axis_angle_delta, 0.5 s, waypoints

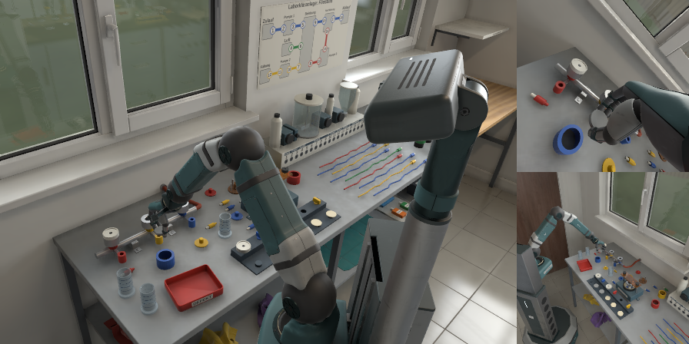R 528 -380 128, -1 1 -100, 76 -65 -1, 35, tips 15 22 124, 21 72 125, 4 72 125. Base. Camera 115 641 1025, 9 -85 -53, -99 -14 5

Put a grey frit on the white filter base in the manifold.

position: 12.7 1.0 1.5; rotation: -0.02 -0.02 1.00 7.5; gripper: 2.0; thumb: 0.1 1.0 -0.2; index: -0.1 -0.7 -0.2; middle: 0.0 -0.3 -0.1
